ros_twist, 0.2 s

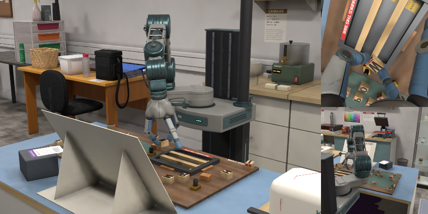R 490 172 93, -11 1 -99, 94 -33 -11, 29, tips 0 -24 158, 120 0 142, 0 24 158, -118 0 143. Base. Camera 1594 1189 585, -71 -66 -24, -68 73 -1

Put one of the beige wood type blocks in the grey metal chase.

twist: {linear: {x: -0.098, y: 0.019, z: -0.057}, angular: {x: 0.13, y: 0.04, z: 1.11}}
gripper: {position: 0.014}
thumb: {thumb_x: 0.000, thumb_y: 0.000, thumb_z: 0.000}
index: {index_x: 0.000, index_y: 0.000, index_z: 0.000}
middle: {middle_x: 0.000, middle_y: 0.000, middle_z: 0.000}
ring: {ring_x: 0.000, ring_y: 0.000, ring_z: 0.000}
cmd_vel: {linear: {x: 0.000, y: 0.000}, angular: {z: 0.00}}
